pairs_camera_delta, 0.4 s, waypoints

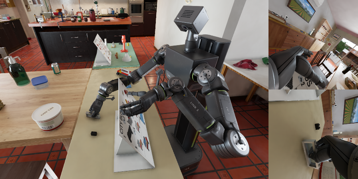R -275 171 913, -57 68 45, 0 55 -83, 0, tips 13 35 104, 19 45 105, 5 42 105, -8 34 48, -18 34 43. L -31 42 536, -94 6 33, 25 -54 80, 81, tips 13 10 103, 18 -89 104, 3 -89 105, -11 -90 102, -24 -88 86. Base. Camera 1425, -1 -83 -55

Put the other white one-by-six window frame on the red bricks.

R: position x=+0 y=-30 z=-5 rotation rx=+0.1 ry=+0.4 rz=+0.3 thumb thumb_x=+2 thumb_y=+27 thumb_z=-14 index index_x=-2 index_y=-12 index_z=-6 middle middle_x=-1 middle_y=-14 middle_z=-9 ring ring_x=+0 ring_y=+0 ring_z=+0 little little_x=+0 little_y=+0 little_z=+0 | L: position x=+0 y=+0 z=+0 rotation rx=-0.1 ry=+0.0 rz=+0.0 | base forward=+0 left=+0 turn_left=+0.0
